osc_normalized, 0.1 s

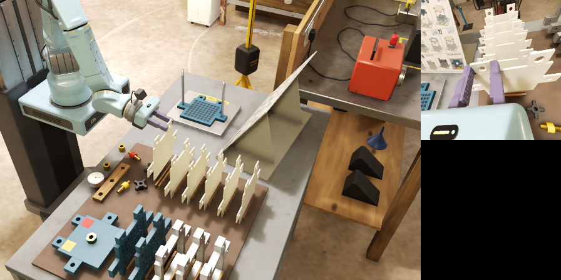R 566 -177 200, 97 3 -24, 4 -100 3, 27. Base. Camera 1028 -969 962, -28 69 -66, 91 40 4

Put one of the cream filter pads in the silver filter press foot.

[-0.012, 0.066, 0.141, -0.059, 0.075, 0.094, 0.99, 0.000, 0.000, 0.000]
